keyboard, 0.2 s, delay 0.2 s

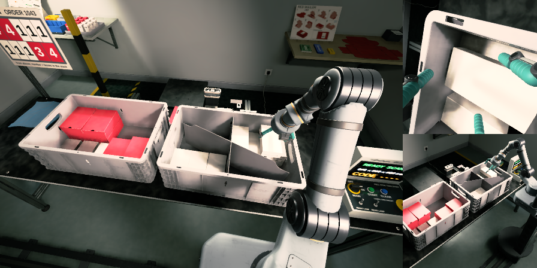R 354 672 607, 9 87 48, 77 25 -59, 120. Base. Head 10 49. Camera 871, 0 75 66, 100 0 0

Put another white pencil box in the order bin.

> a1 f2 w2
